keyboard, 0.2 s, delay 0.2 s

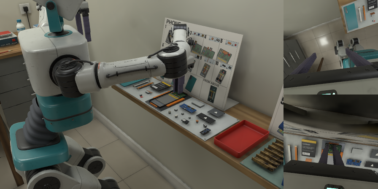R 139 544 1054, 0 100 0, 60 0 -80, 18. L -299 352 1295, 0 100 0, 45 0 -89, 128. Base. Camera 569, -2 47 88, 100 4 0

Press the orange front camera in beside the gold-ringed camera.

R> d6 r4 s33 z8
